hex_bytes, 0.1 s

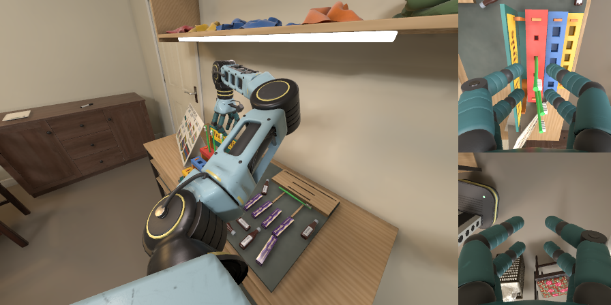R 472 330 -478, 2 100 -1, 58 -2 -81, 24, tips 19 -20 131, 19 20 131, -19 20 131, -19 -20 131. L -13 306 617, 1 100 1, -76 1 -65, 26, tips 19 21 131, 19 -21 131, -19 -21 131, -19 21 131. Base. Head 70 34. Camera 646, 0 56 83, 100 0 0

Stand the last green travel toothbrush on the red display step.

7FD7FB7FD800800800C8B8008008008008008008008008008008008008FF7BC8147F57F7801C56800800800800800800800800800800800800800800800800800
